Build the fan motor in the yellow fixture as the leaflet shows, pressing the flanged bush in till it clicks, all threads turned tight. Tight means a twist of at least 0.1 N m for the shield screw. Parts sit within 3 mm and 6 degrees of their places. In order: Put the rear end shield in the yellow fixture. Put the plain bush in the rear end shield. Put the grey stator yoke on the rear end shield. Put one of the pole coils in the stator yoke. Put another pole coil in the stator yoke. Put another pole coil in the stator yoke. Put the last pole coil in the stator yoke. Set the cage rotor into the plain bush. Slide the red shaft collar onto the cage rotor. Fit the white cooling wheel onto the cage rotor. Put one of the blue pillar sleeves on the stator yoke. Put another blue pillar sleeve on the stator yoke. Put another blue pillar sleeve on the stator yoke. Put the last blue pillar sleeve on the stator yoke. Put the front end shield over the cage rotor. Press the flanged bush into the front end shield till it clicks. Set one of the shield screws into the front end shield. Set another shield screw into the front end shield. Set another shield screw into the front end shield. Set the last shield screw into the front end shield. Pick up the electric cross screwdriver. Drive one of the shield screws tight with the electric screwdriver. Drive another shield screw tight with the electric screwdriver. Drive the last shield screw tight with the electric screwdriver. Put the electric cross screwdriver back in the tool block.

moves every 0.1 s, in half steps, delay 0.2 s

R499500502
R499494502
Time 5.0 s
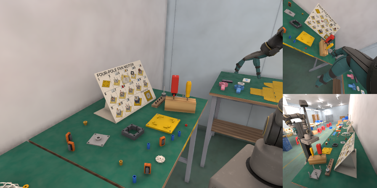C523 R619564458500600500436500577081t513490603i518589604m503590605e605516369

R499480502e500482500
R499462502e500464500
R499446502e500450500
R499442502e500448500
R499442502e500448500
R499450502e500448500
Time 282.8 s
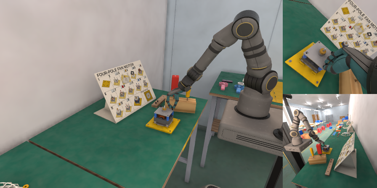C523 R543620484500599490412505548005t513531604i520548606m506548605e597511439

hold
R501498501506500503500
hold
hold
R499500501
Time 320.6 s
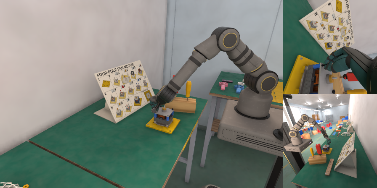C523 R519620476519592536447479582002t512533605i520547605m506549605e580524445

Rm500498499
Rt500502499
hold
hold
R500500500506500497500m500497499
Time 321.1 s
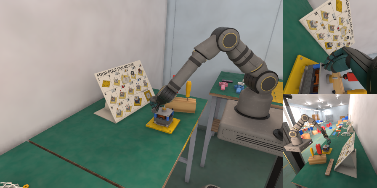C523 R519620476519592536447479582002t513534604i520547605m505550605e580524445

R499500499511500494500t500502500
R499500496515500490500
R499502496518500490500
R499502496518500490500
R497502497518500490500
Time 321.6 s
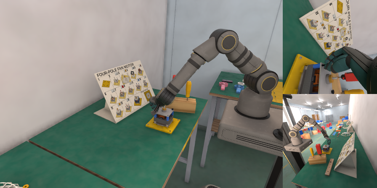C523 R519620476523588543446475581002t513534604i520547605m505549605e578527443

R497502497518500490500
R497502497518500490500
hold
hold
hold
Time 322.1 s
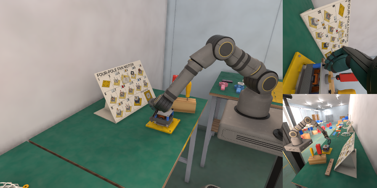C523 R519620475529579554444468577002t513534604i520547605m505549605e575532439

hold
R500500500500500500500
hold
R500500500506500497500
R500502500510500496500
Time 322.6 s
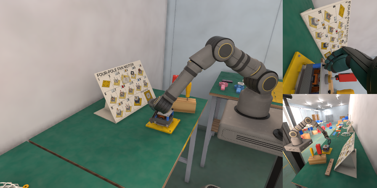C523 R519620475529579554444468577002t513534604i520547605m505549605e575533439

R499504499513500493500
R499504499513500493500
R499504499510500493500
R500504500507500496500
hold
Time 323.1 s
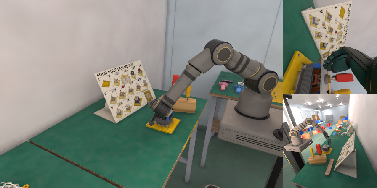C523 R518621475533573560443465574002t513534604i520547605m505549605e573537437

R501502501
hold
hold
Rt500501499m500499499
Rt500499500m500499500
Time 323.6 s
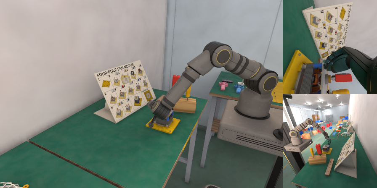C523 R518621474533571562442464573002t513534604i520547605m505549605e572538436

Ri500501500m500501500
Rt500498500i500502500m500502500
Rt500497500i500503500m500503500
Ri500503500m500503500
R500500503t500496500
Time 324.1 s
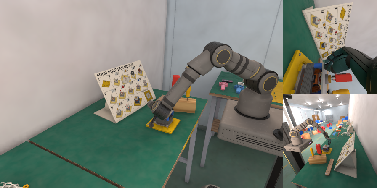C523 R519621474533571562442464573005t512533604i520548604m505551605e572538436

Rt500496501i501500500
Ri500499500m500499500
Rt501497501
Rt501495501i500501500m500500501
R501498501t501494501m500501500
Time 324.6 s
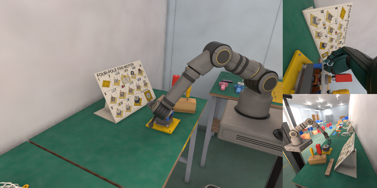C523 R518621475533571561442464573008t512531604i520549604m505552605e572538437

Rt502490501i500504501m500503500
R501496501t502489501i500504501
R501494501t502489501i500504501
R501490501t503491500m500501500
R501490501t503493500
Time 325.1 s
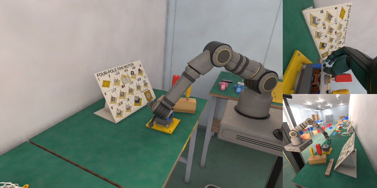C523 R518621475533571561442464573019t512523604i520554605m505555605e573537437

R500492503
Rt499503500
Rt498505500
Rt498505500
Rt499503500
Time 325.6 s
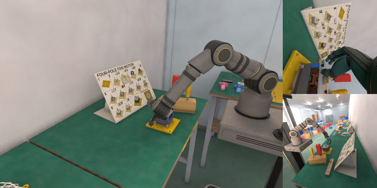C523 R518619475533571561442464573023t513520604i520555606m505555605e573536437

R500488503t500502500
R501468504499502501500
R505456521494510503500
R511460552487520507500
R514478578482530510500
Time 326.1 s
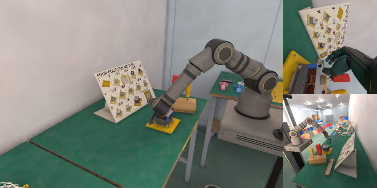C523 R519615475534572560444464575020t513523604i520555606m505555605e575533438

R515496587479534516500
R515508585478536517500
R515512579479536519500
R514514575480536520500
R515516573482536521500
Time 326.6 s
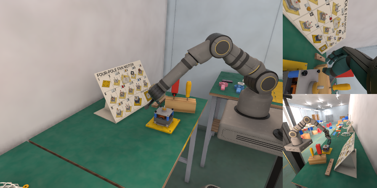C523 R522614491538584540467472590020t513523604i520555606m505555605e575530447

R514516572482536521500
R515516571483536523500
R514514569486536523500
R516514569488536524500
R516516569488536524500e503508551
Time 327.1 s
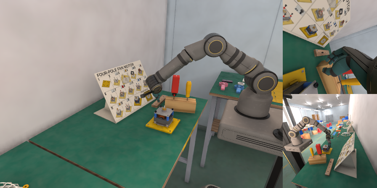C523 R525618506531593519498481598020t513523604i520555606m505555605e575532457

R518516570489536526500
R516518572490536527500
R517518575492536526500
R518518576493536527500
R518518579495534526500
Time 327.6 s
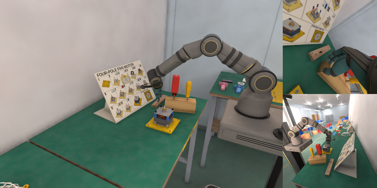C523 R528622521516599504527491596020t513523604i520555606m505555605e576534468

R518518573497528523500
R515516562497522517500
R510510541500514511500
R506504523
hold
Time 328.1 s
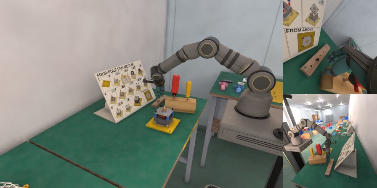C523 R530626535501600500547500588020t513523604i520555606m505555605e577538476

hold
R500500500
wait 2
R494512511
R490526521
R486544528497500500500
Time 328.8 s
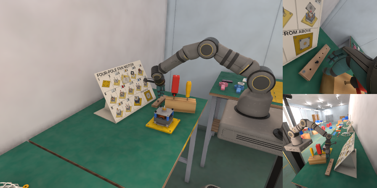C523 R531627536500600501548499588020t513523604i520555606m505555605e577539476

R488550527
R492548520
R496538510
R500522503
R500510500
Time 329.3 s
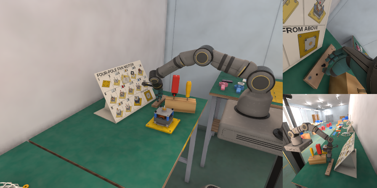C523 R528636541500600499548501588020t513523604i520555606m505555605e575549480

hold
hold
hold
Rt500505500i500494500m500495500
hold
Ri499493500m500495500
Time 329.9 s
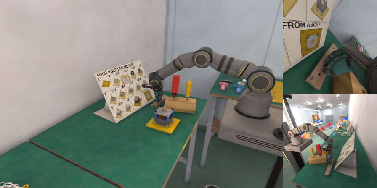C523 R528638541500600499548501588018t513524604i521554606m505555605e574550480

Rt500505500m500495500
Rt500501500m500499500
Rt500503499i500497499m500498499
hold
Rt500504499i500496499m500498499
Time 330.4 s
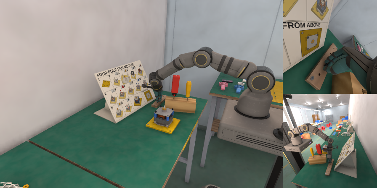C523 R528638541500600499548501588007t513528605i520548606m505549605e574550480

hold
Rm500499500
hold
Rt501503499
R501488501
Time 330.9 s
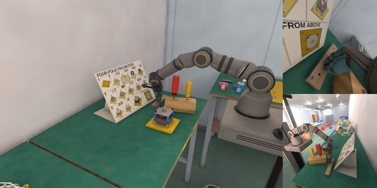C523 R528638541500600499548501588005t512529604i521546606m505547605e574550480

R501468501500498500500
R501440499500492500500
R500414494500484500500
R501396482499476499500e535412481
R504386467499468499500e545400474
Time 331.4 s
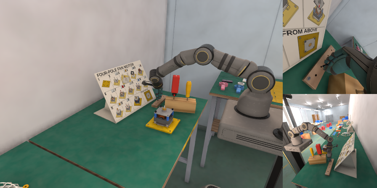C523 R528629541500600500544500590005t513530604i520546606m505547605e576543479

R506394445500462497500e553398463
R509414419500460497500
R509442399499458496500
R510470390499458496500
R510488387499456496500
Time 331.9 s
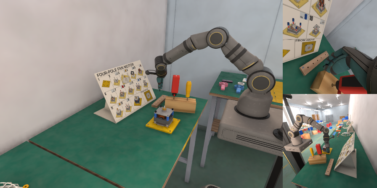C523 R529609528501600500518500598004t513530604i520546606m505547605e587522470

R511498385500456497500
R511500385499456499500
R513500384499456499500
R511500382499458496500
R513500378499458496500
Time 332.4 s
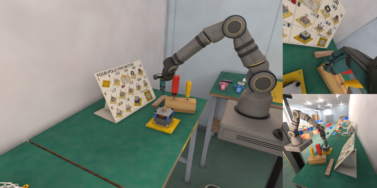C523 R532607503503600501484500599004t513530604i520546606m505547605e596512459

R511502377500458497500
R513506378500460497500
R511516391500466497500
R507528409499474499500
R505536438499482499500
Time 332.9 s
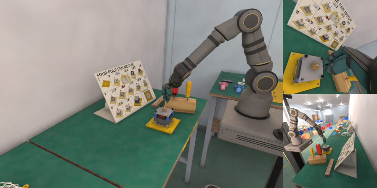C523 R534608476505600503455500589004t513530604i520546606m505547605e603507452

R502540466
R503534489
R501520499500498500500
hold
hold
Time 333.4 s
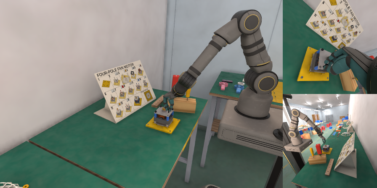C523 R535616468505600503448500586004t513530604i520546606m505547605e599509450

hold
R500502506490500502500
R499506507482500504500
R499510510475500506500
R497510511472500506500
R499510510472502506500
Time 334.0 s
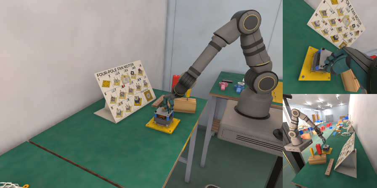C523 R535617468504600496448505585004t513530604i520546606m505547605e600509451

R499510510472502506500
R499508507
R499508504
R499506501
R501506501499500501500
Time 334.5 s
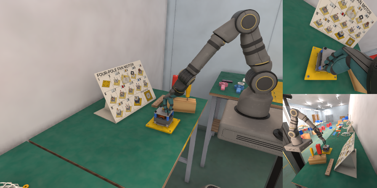C523 R534619469500598478448518583004t513530604i520546606m505547605e601509455

hold
hold
R500500503
R499500504
hold
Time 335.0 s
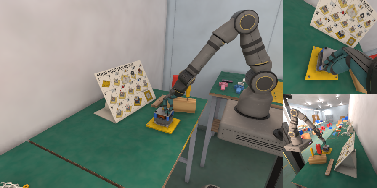C523 R534620469499597478448519583004t513530604i520546606m505547605e601509455

R500502503501500499500
R501502501510500498500
R500500497518500498500
R500500494525500497500
R498500493527500498500
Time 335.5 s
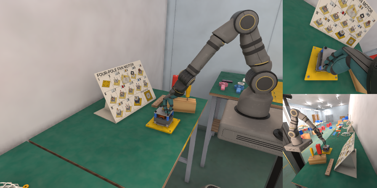C523 R534620469500598481448516584004t513530604i520546606m505547605e600509453

R498500493530500498500
R497500492527500498500
R498500493520500500500
hold
R500500500503500500500
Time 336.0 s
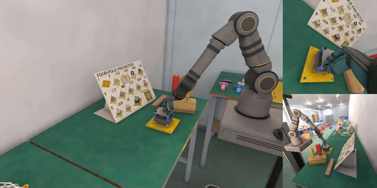C523 R534620468501600501448500585004t513530604i520546606m505548605e597511449

R501500501
hold
hold
Rt500501500i500499500
Rt499500500i500499500
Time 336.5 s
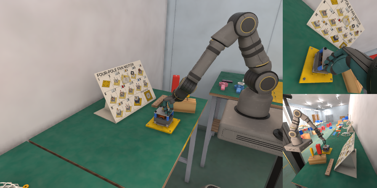C523 R534620468501600504448498585004t513530604i520546606m505548605e596511448

Rt500499500i500501500m500501500
Rt500498500i500502500m500502500
Ri500503500m500503500
Rt500498500
Rt500499500i500505500m500502500
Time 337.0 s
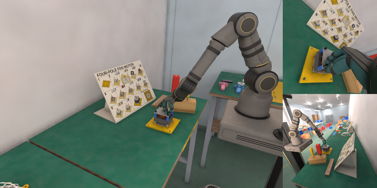C523 R534620468501600504448498585008t513528604i521548606m505549605e596511448

hold
Rm500501500
Rm500501500
R500498503t500496500i499504499m500504500
R500494503
R500492503i500503500
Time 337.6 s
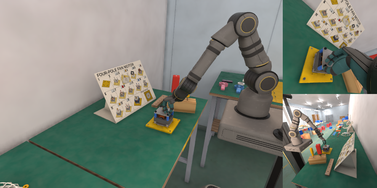C523 R534620468501600504448498585013t513527604i521552606m505552605e596511448

hold
hold
hold
R500480500
R500462500
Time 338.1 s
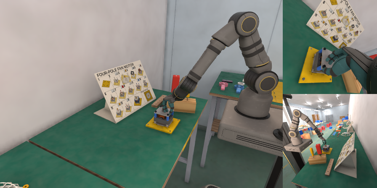C523 R534619468501600504448498585020t512523604i520556606m505555605e597510448

R500452500
R500456503
R500472503
hold
hold
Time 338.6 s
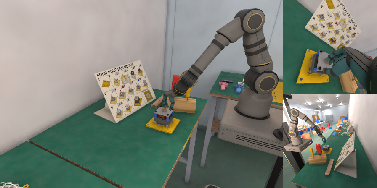C523 R534611468501600503448498585020t512523604i520556606m505555605e603507449

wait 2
Rt500496501i500505501m500503501
Rt500486502i499515502m500511502
Rt500475501i498525501m499522502
Rt500472498i497525498m498529500
Rt500478497i498519496m498524498
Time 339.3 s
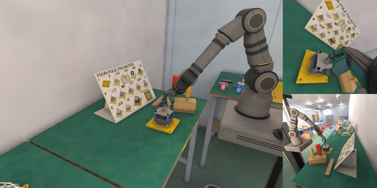C523 R534611468501600504448498585044t512511606i520570608m505566607e603507449

hold
Ri500506498
hold
hold
R499486501
R499472501
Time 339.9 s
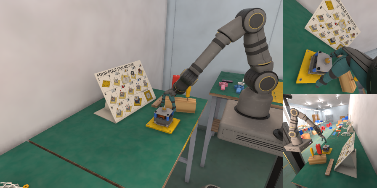C523 R534611468501600504448498585081t512489603i518587605m503589605e603507449

R501458501
R501454501
R501458501
R500468503
R500480503
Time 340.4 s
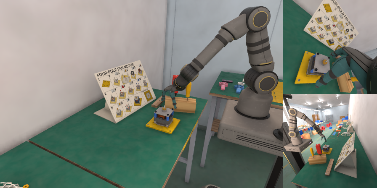C523 R534604468501600504448498585081t512489603i518587605m503589605e609505449

hold
hold
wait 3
R500502500
R500504494497496500500
R500510486493490499500
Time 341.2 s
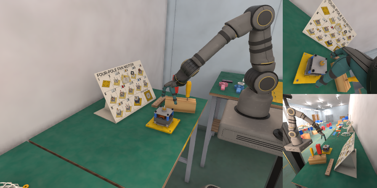C523 R534601468501600504448498585081t512489603i518587605m503589605e610505449

R498516476487484496500
R497522463482476496500
R495526451476470496500
R492528439472462500500
R488524429469456506500
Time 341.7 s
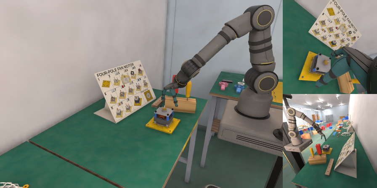C523 R534604462503600496439505579081t512489603i518587605m503589605e610505449

R482518424468450513500
R475506420469446523500e499500499
R466492423472446534500e499500496
R458476431478448548500e499500496
R451460447487454560500e499500499
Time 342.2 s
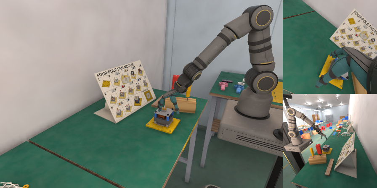C523 R530608446501597475415514551081t512489603i518587605m503589605e610505449

R446444467500462572500e497500500
R443428492512474582500e497502500
R447414526528488589500
R456402560545504591500
R471392592562524591500
